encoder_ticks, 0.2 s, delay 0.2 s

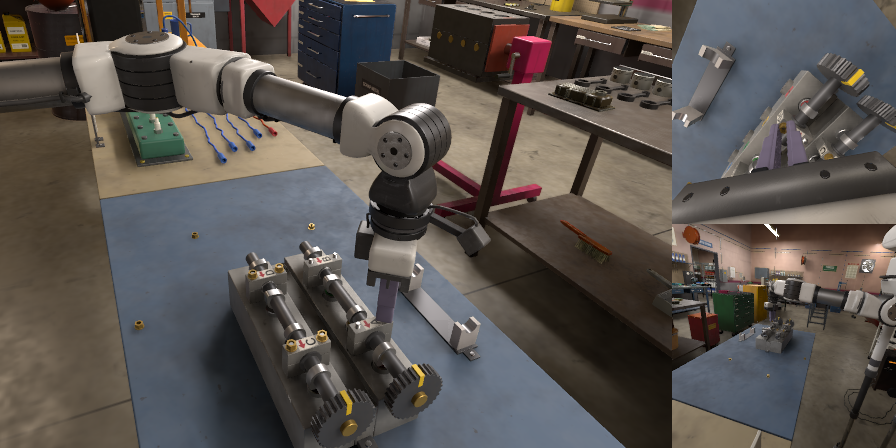R joints 12 95 94 63 84 89 157, 714 -446 129, 0 0 -100, -79 -62 0, 9. Torso joints 629. Base. Camera 357 -744 530, 56 64 -52, 77 -63 6
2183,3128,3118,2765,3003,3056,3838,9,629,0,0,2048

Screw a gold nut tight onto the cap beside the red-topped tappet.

2183,3128,3118,2765,3003,3056,3837,24,629,0,0,2048
